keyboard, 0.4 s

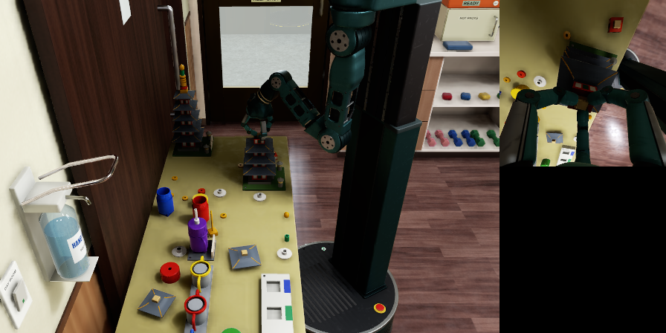R 26 891 1473, -1 100 -1, 96 1 -27, 17, tips 0 -16 136, 15 9 136, -15 9 136. Base. Camera 1808, -1 57 82, 100 1 0

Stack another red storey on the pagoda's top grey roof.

> f10 x15
